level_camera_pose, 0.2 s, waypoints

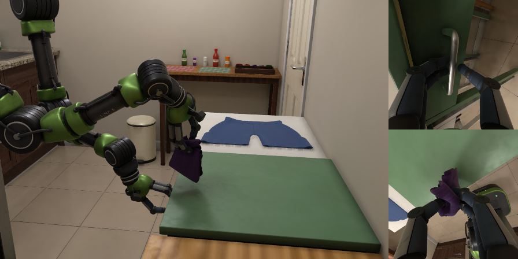R -14 380 968, 14 98 16, -65 21 -73, 0, tips 0 -13 144, 12 3 147, -12 3 146. L -61 607 1036, 86 50 -9, -50 87 6, 16, tips 0 17 145, 12 -16 146, -12 -16 146. Base. Camera 647, 1 32 95, 100 -2 0
R496595492514598516435521427000t500500500i500500500m500500500 L485652509586550491450587506016t500500500i500500500m500500500 B500500500

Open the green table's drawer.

R496595492513598515435520427000t500529483i500475485m500475485 L484652509586550491450586505003t500494500i500508500m500508500 B501500500
